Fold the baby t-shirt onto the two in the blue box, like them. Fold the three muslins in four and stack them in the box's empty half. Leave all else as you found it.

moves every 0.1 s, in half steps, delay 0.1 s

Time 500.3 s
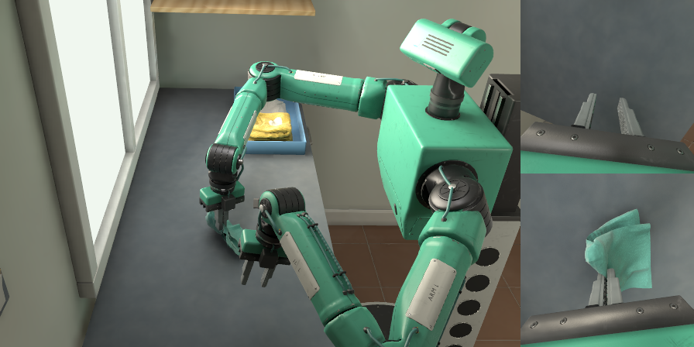C534 R483734531496600498585504553003e511665621 L505714461476597499596524513035e563690386

hold
hold
hold
R503476503
R507450505500502500500
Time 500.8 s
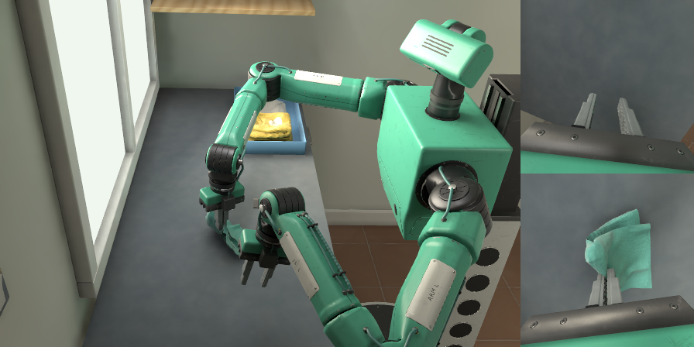C534 R483734531497600498585504553003e511665621 L505714461476597499596524513035e563691386

R515428511500506500500
R525418517502510501500
R537422531502514501500
R548432542499516502500
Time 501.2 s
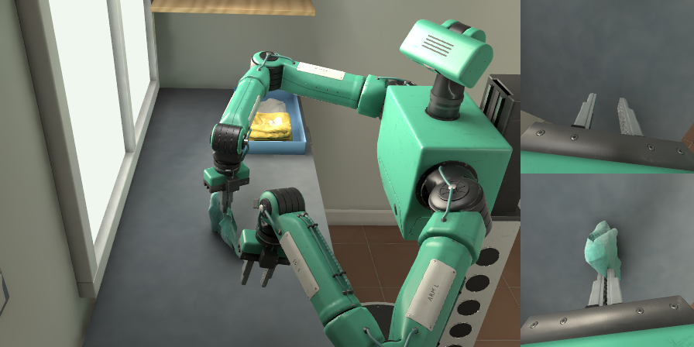C534 R486718534496600499587504549003e512658624 L505714461476597499596524513035e563691386

R554446553498518504500
R554458562498518504500
R550472573499518502500
R542480580499518502500e544488577
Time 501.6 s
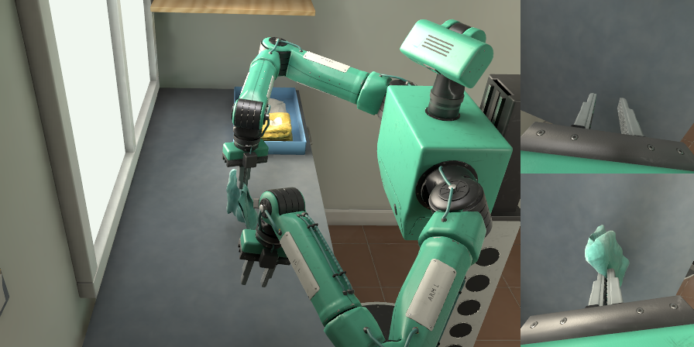C534 R497708546493600499593507537003e518651637 L505714461476597499596524513035e563691386

R536488586500516500500e549492579
R532490589500514500500
R530490588500514500500
R530490588498512499500
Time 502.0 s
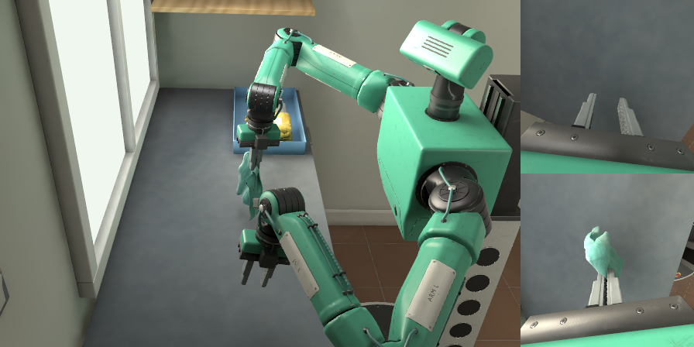C534 R504705565492600499596508526003e529650654 L505714461476597499596524513035e563691386

R530492588500512500500
R530494588500510500500
R533494587500510500500e578510567
R536492586500510500500e582510562
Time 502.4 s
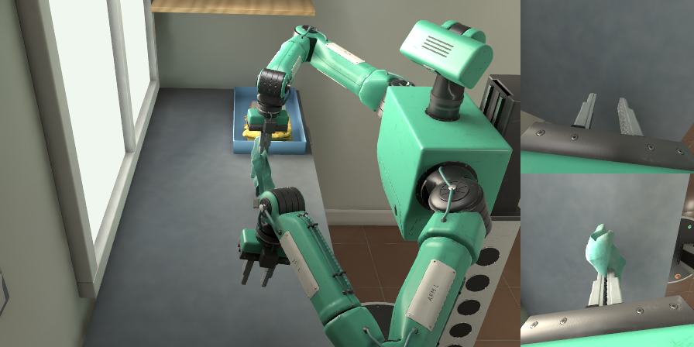C534 R511704584491600499598509517003e544652671 L505714461476597499596524513035e563691386

R538490585500508500500e586516558
R539490583500508500500e589520552
R542492582500508500500e593522547
R542492582500508500500
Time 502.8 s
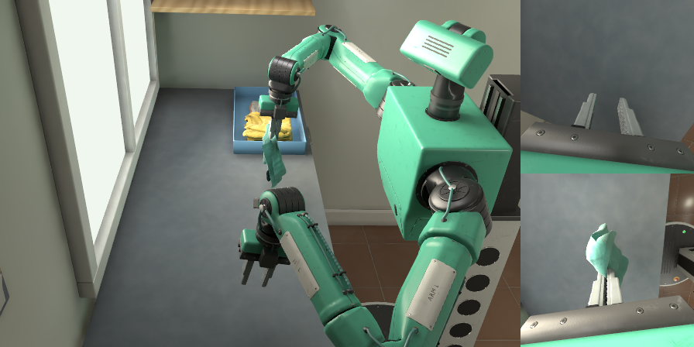C534 R519702602491600499599509511003e564656684 L505714461476597499596524512035e563691386

R542492582500508500500
R542492582500506500500
R542492580499504502500
R544494581500504500500
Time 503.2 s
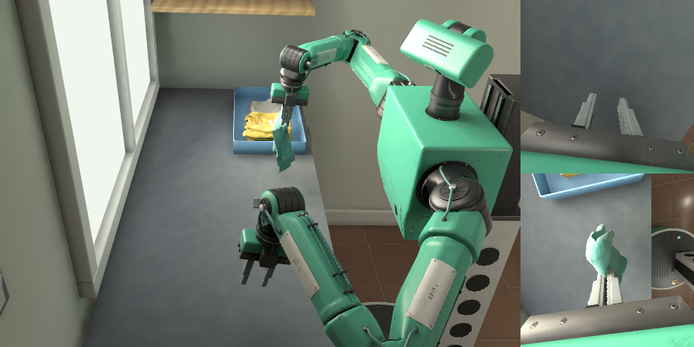C534 R527701620490600498599510506003e586662693 L505714462476597499596524512035e563691386

R543496583502504501500
R543498583
R542500580501502503500e597538495
R542500580500500504500e597546491
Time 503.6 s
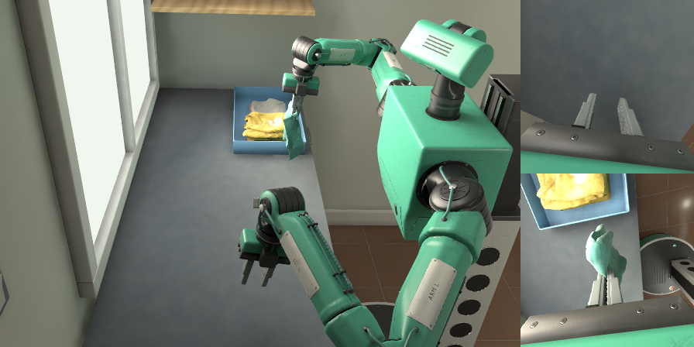C534 R536700639489599499599511504003e610669695 L505714462476597499596524512035e563691386

R542500580500500506500
R544500581501500507500
R542502580501500509500
R542504576501500509500e587518469
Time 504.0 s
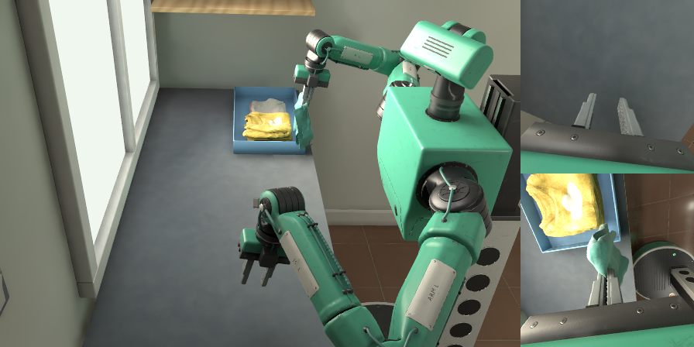C534 R545701656484599498599516504003e632679692 L505714462476597499596524512035e562691387

R535502562501502507500e572510474
R525502545502502505500
R514500523501500503500
hold
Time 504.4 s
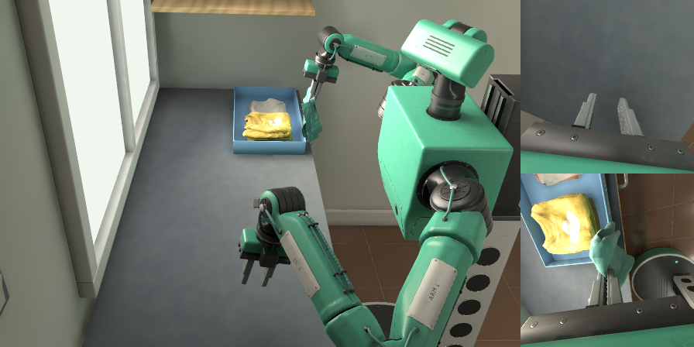C534 R552702669480598499598520504003e647682686 L505714462476597499596524513035e563691386

hold
R501498498
hold
hold
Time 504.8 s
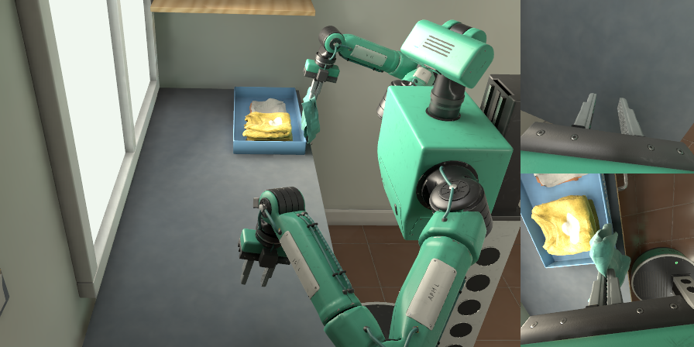C534 R552702669480598499598520504003e648682685 L505714462476597499596524512035e562691387

R502498496
hold
hold
hold
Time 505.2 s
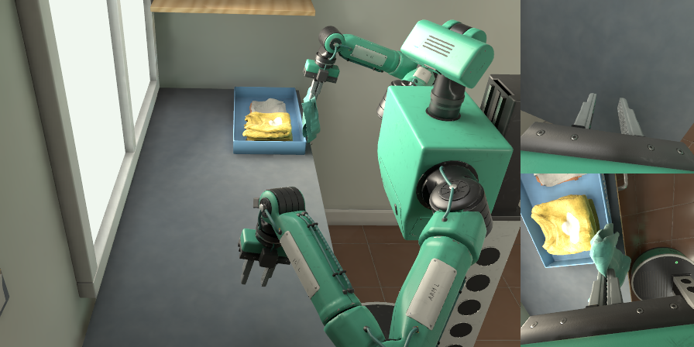C534 R552702669480598499598520504003e648682685 L505714462476597499596524512035e562691387

hold
hold
hold
hold
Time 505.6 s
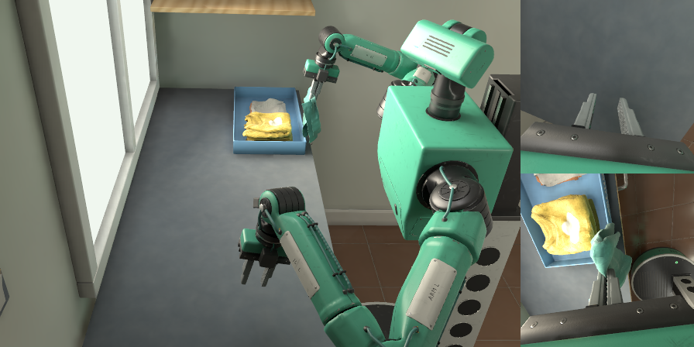C534 R552702669480598499598520504003e648682685 L505714462476597499596524512035e562691387

hold
hold
hold
hold
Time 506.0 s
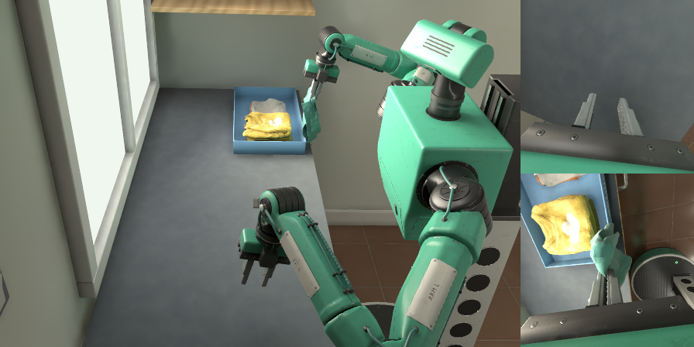C534 R552702669480598499598520504003e648682685 L505714462476597499596524512035e562691387

hold
hold
hold
hold
hold
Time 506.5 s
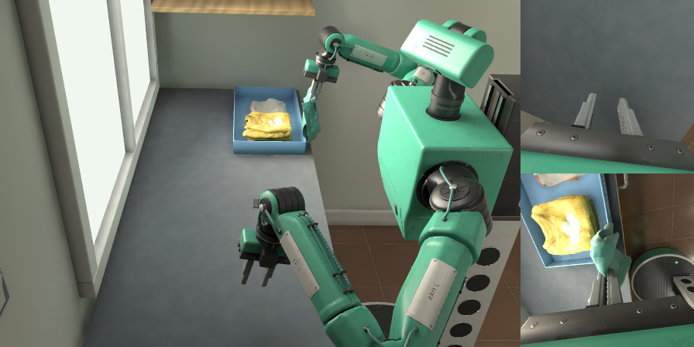C534 R552702669480598499598520504003e648682685 L505714462476597499596524512035e562691387

hold
hold
R506500516500500504500
R514502534501500509500
R520504552499502513500
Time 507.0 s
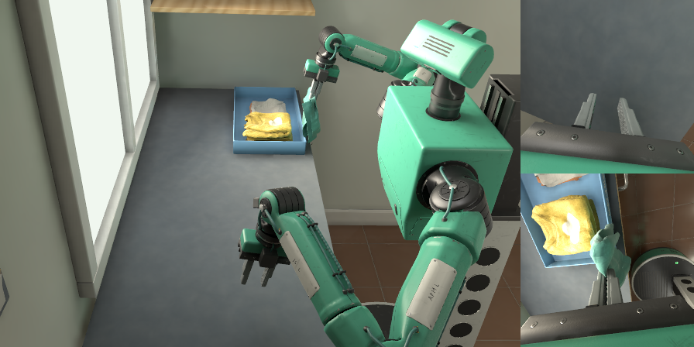C534 R552702670479598499598521504003e649683685 L504714462476597499596524512035e562691387

R522506561499500513500e539526473
R520506567501500513500e532530474
R517508568501500513500
R515508569501500513500
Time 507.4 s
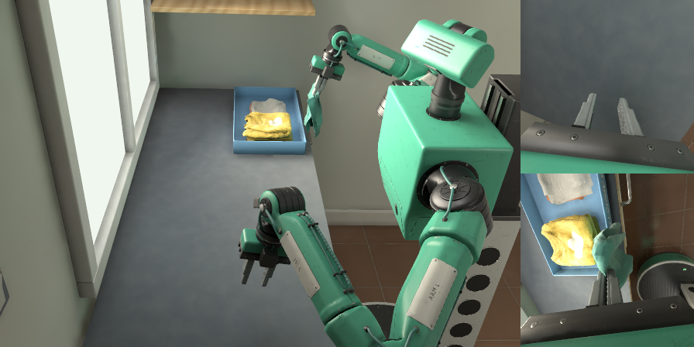C534 R556703683470595498595530504003e658688679 L505714462476597499596524512035e563691386

R515508569501502513500e516520483
R511508567501502513500e510522487
R508508568501500513500e503516493
R506508570500500511500e499512497
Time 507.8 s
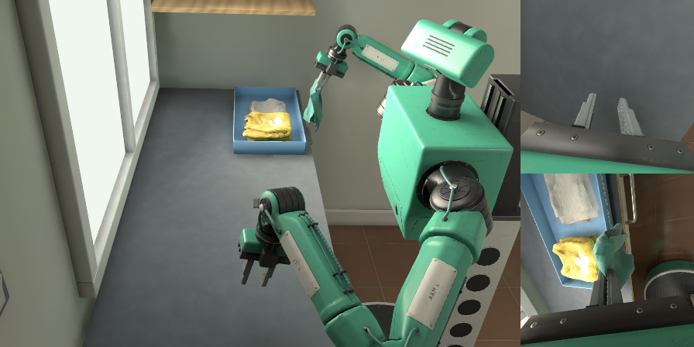C534 R558705698460592498592540503002e662692675 L505714462476597499596524512035e562691387

R506510570500500511500e496512498
R504512569502500512500e494512500
R504510569502502512500e490512502
R504510569e483504510
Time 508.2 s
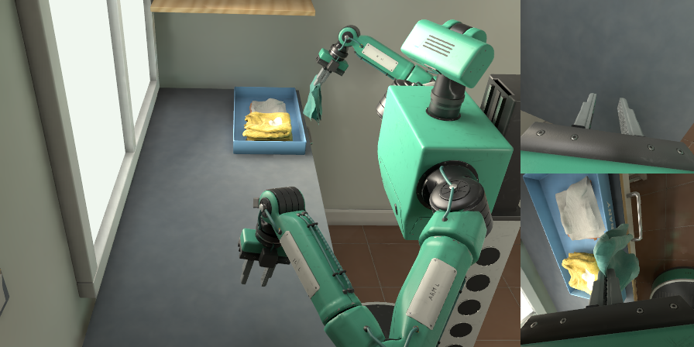C534 R559708714453588498588547504002e661695675 L505714462476597499596524512035e562691387

R501510570
R501512570501500498500
R503514566500500494500e468484524
R497528555502500486500
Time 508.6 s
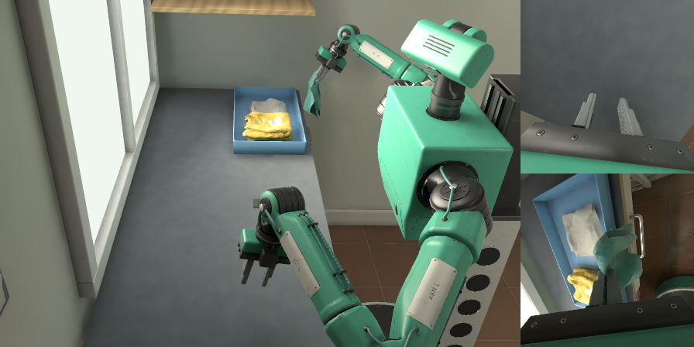C534 R559711729451587498587549503002e657694678 L505714462476597499596524512035e562691387

R488542540503500477500
R476550522503500473500
R467552506502500470500
R462550497503500473500e445472529
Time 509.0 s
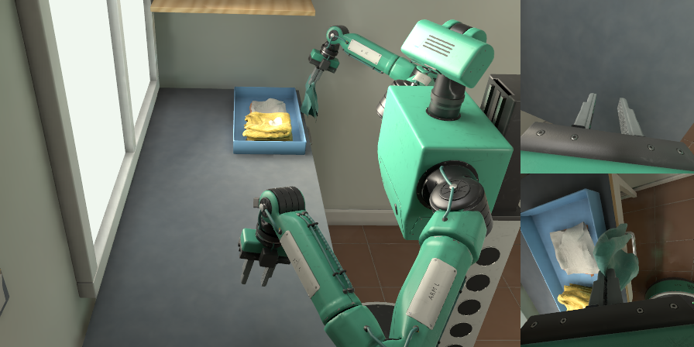C534 R556720739464593498593536504002e648688684 L505714462476597499596524512035e562691387

R457546495502500475500e436476528
R450540496501500477500e431474525
R443532496501500481500
R441524495502500486500
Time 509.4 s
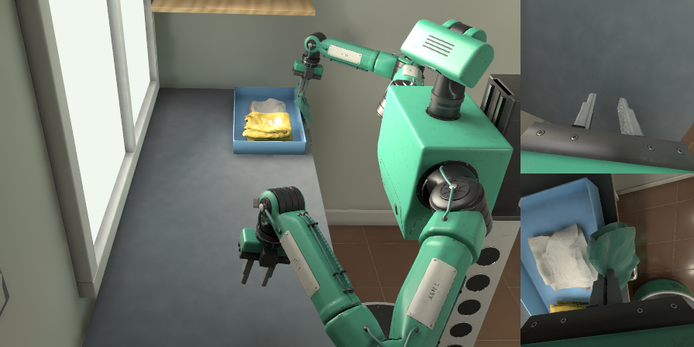C534 R546731738484599499599516504002e635681690 L505714462476597499596524512035e563691386

R439518496501500487500
R435514495501500487500
R437512495501500487500
R450508496501500492500
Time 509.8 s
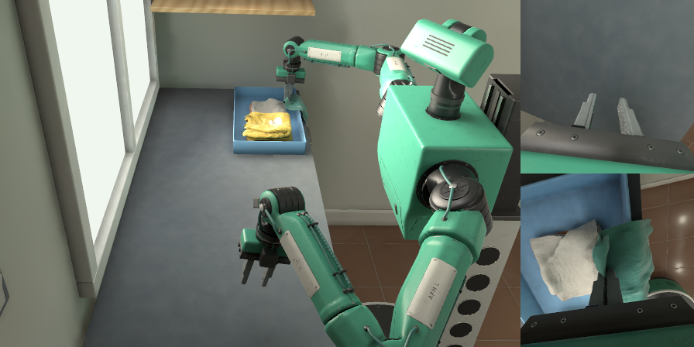C534 R532736738495600499600505504002e618674694 L505714462476597499596524512035e563691386

R464502498502500496500
R483500499501500498500
hold
R501496498
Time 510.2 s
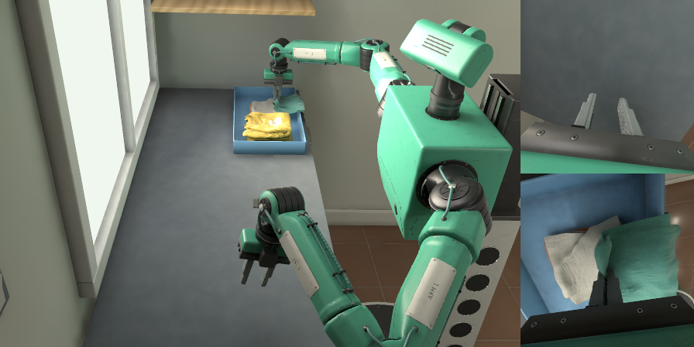C534 R523738737500600500600500504002e606670695 L505714462476597499596524512035e563691386

hold
hold
hold
R503496497
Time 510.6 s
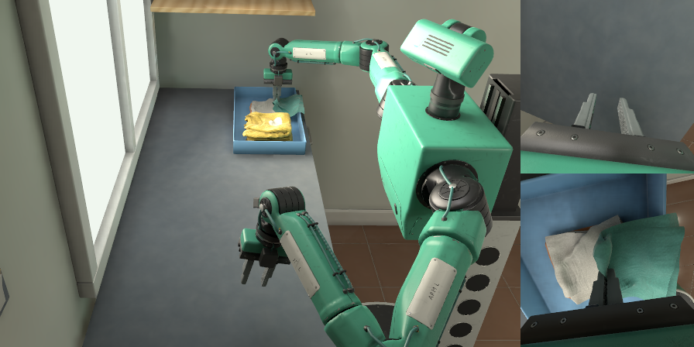C534 R523738737499600500600501504002e606670695 L505714462476597499596524512035e563691386

hold
hold
R501496498
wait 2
R491498501502500496500
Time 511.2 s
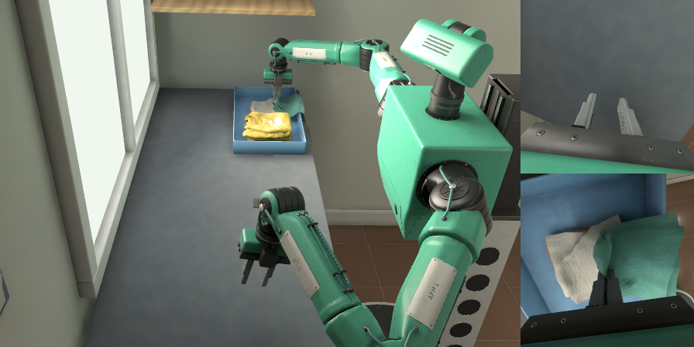C534 R523737737499600500600501504002e606670695 L505714462476597499596524512035e563691386

R480500502500500494500
R467502501500500489500 L501500498
R462504502502502486500
R458506502502500486500
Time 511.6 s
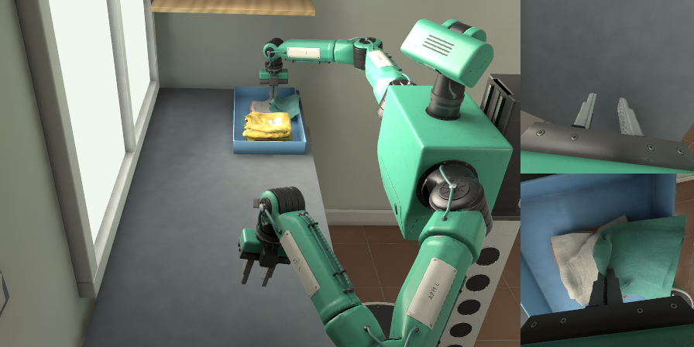C534 R519738738504600500600496504002e598668695 L505714462476597499596524512035e563691386

R460506503502500486500
R462508502502500484500
R463508500503500482500
R468506498502500486500
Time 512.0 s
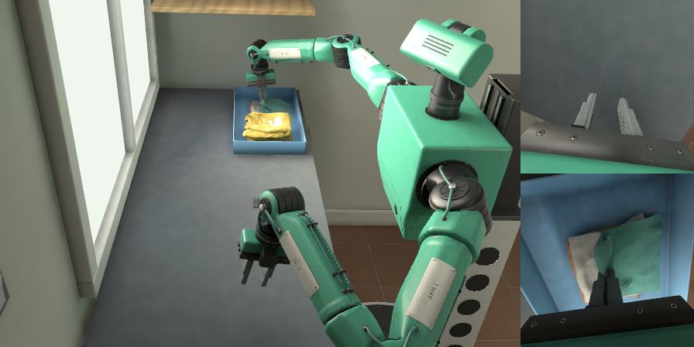C534 R510740739516599500599484504002e580666691 L505714462476597499596524512035e563691386

R477504497500500489500
R492500499500500494500
hold
hold
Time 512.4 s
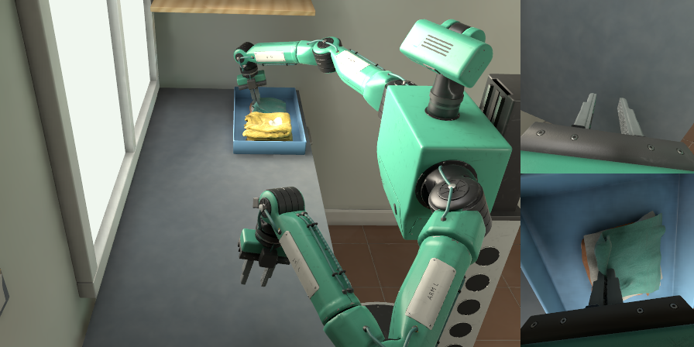C534 R504742738525597501597475504002e566667686 L504714462476597499596524512035e563691386

hold
R497496497500500500511
R491496496501498503525
R486494496500498504500
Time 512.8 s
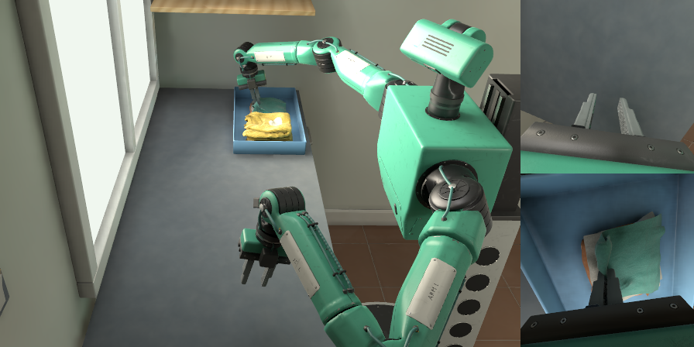C534 R504742739525597501597475504006e566667686 L505714462476597499596524513035e563691386

R486490498501500509509
R486486498501500513500
R492480499499500517500e524486510
R499470497499500523500
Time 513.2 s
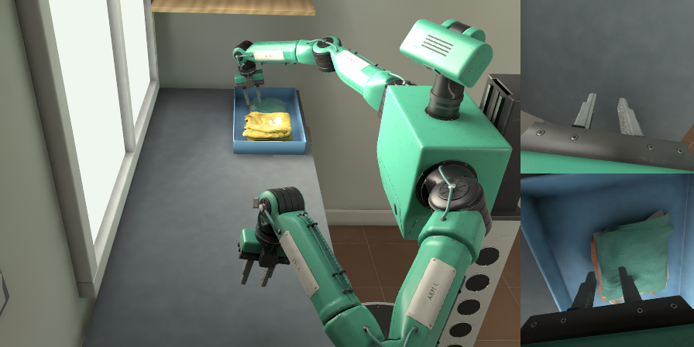C534 R501741738519598501598481504036e566667686 L504714462476597499596524512035e563691386

R508462497497500527494
R525462497499500528500
R536466496500500526500
R547476491498500521500
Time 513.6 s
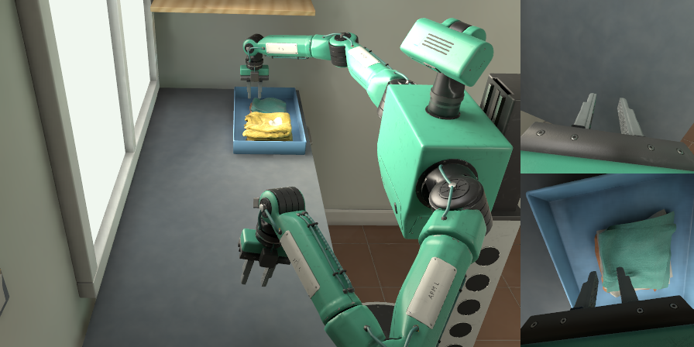C534 R502734738500600501600500504030e582664692 L505714462476597499596524512035e563690386

R547486487499500513500
R531492489500500506500
hold
R501498498
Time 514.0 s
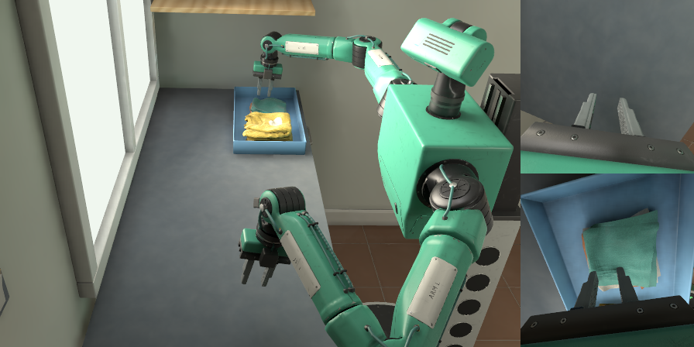C534 R511731737489599500599511504030e600668695 L505714462476597499596524512035e563690386

hold
hold
hold
R504496500
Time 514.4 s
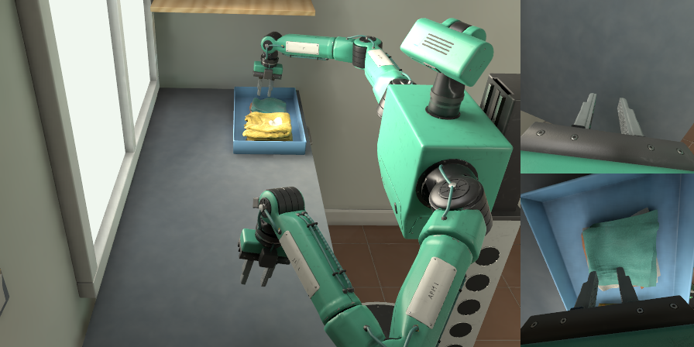C534 R510731737489599500599511504030e600668695 L504714462476597499596524512035e563690386

hold
hold
hold
R505494478500500506505e523514501
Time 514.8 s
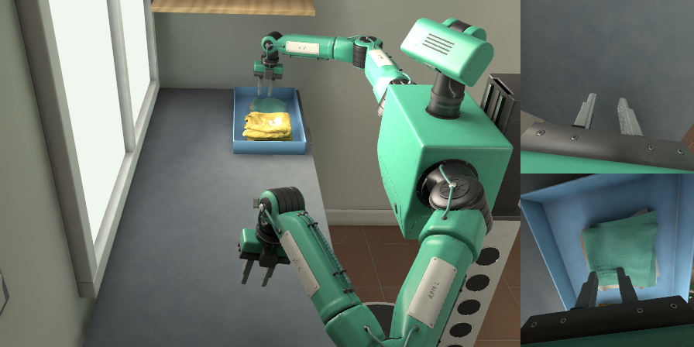C534 R511731737489599500599511504030e600668695 L505714462476597499596524512035e563690386

R508490454498500514500e552526500
R510482435499502519500e570532499
R509476421498502521500e566530497
R504472417498500514500e554524494
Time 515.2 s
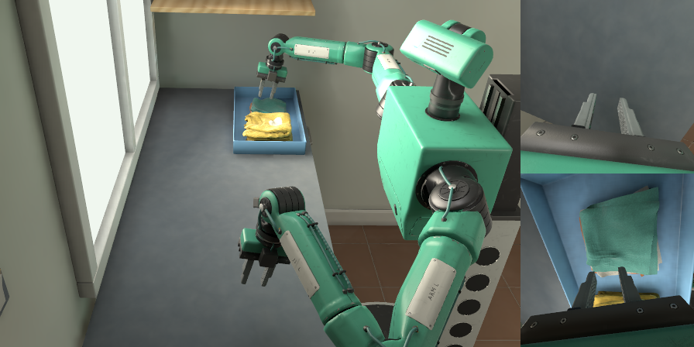C534 R512728726479598499598521504035e610672695 L505714462476597499596524512035e563691386

R502468418499500508500e532516496
R501464420
R501464420498500499500
R501466420499498491500
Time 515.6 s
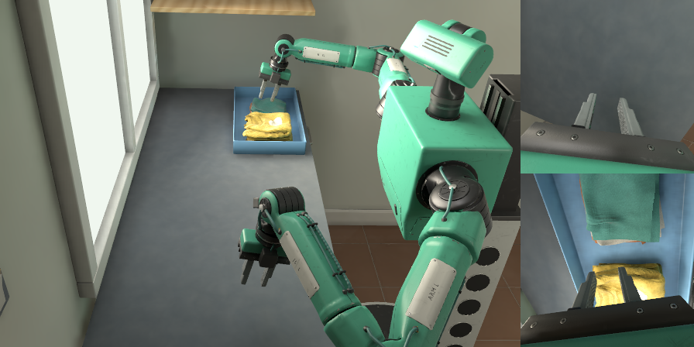C534 R512722709473596499596527503035e619677694 L504714462476597499596524512035e563691386

R502470418501498483500
R500474418500500480500
R500474418499500482500
R500474418500500485500
